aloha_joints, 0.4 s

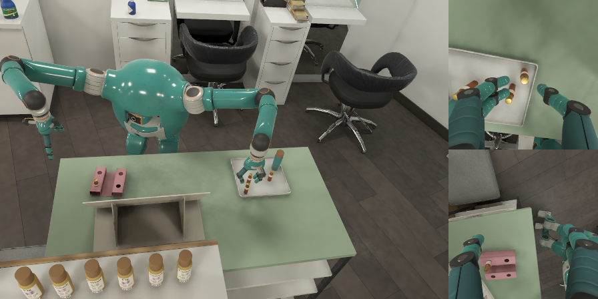R joints 140 95 -90 113 -60 97 39, 422 -292 149, -8 6 -99, -98 -17 7, 126, tips 0 -75 145, 12 74 147, -12 74 147. L joints 111 116 -78 98 -73 92 -58, 416 526 93, 0 -1 -100, 39 -92 1, 44, tips 0 31 146, 12 -30 147, -12 -30 147. Torso joints 355. Base. Camera 1370 344 1265, -69 4 -73, -9 99 13
[1.929, 2.030, -1.358, 1.718, -1.270, 1.614, -1.015, 0.35, 0.000, 0.031, 0.146, 0.012, -0.030, 0.147, -0.012, -0.030, 0.147, 2.450, 1.664, -1.578, 1.977, -1.052, 1.699, 0.678, 1.00, 0.000, -0.075, 0.145, 0.012, 0.074, 0.147, -0.012, 0.074, 0.147, 0.355, 0.000, 0.000, 0.000]

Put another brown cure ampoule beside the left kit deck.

[1.892, 2.009, -1.385, 1.714, -1.278, 1.549, -1.015, 0.28, 0.000, 0.026, 0.146, 0.012, -0.025, 0.147, -0.012, -0.025, 0.147, 2.450, 1.664, -1.578, 1.978, -1.052, 1.699, 0.678, 1.00, 0.000, -0.075, 0.146, 0.012, 0.073, 0.147, -0.012, 0.073, 0.147, 0.355, 0.000, 0.000, 0.000]
